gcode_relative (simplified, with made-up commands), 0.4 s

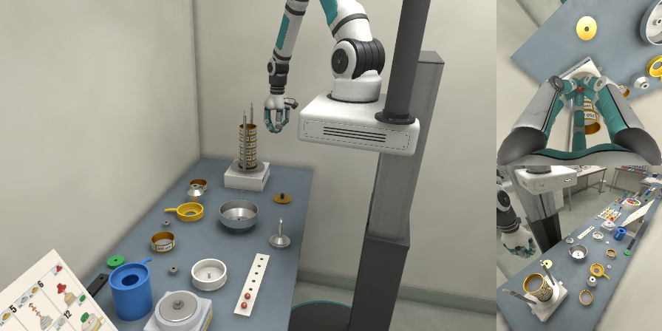R 382 -292 296, 0 1 -100, 98 18 0, 12, tips 0 -13 147, 14 -4 148, 9 12 148, -8 11 147, -12 -4 146. Base. Camera -40 1046 749, 34 -85 -41, -92 -38 1

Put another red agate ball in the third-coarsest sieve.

G91 G1 X39.5 Y-50.3 Z12.6 A-0.3 B-0.4 C-1.4 S0.0
